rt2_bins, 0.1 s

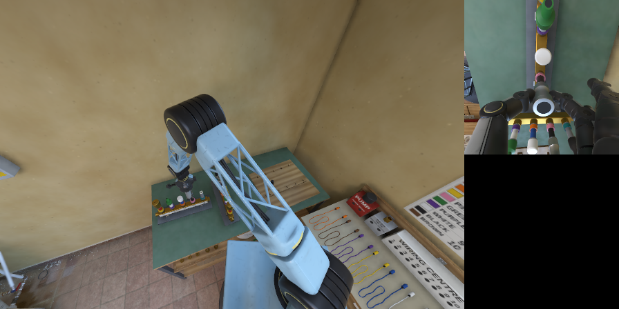R 505 507 210, 5 2 -100, 93 37 5, 22, tips 0 -23 175, 30 95 176, 0 23 178, -30 97 176. Base. Head 3 47. Camera 20 208 1103, 68 4 -73, 5 -100 0

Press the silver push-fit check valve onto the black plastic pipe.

0 128 128 124 128 128 128 242 128 128 128 128 128 128 128 128 128 128 128 128 128 128 128 128 128
